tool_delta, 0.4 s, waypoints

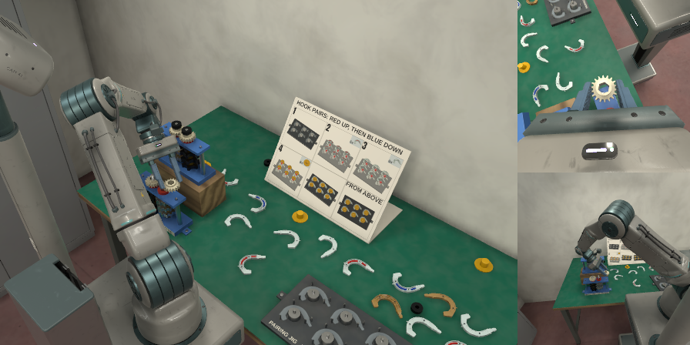R -260 957 1062, 35 75 -57, -86 0 -52, 43. Base. Camera 1971, -1 66 75, 100 1 0

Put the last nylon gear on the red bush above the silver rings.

R457508469502500497490 B500500500
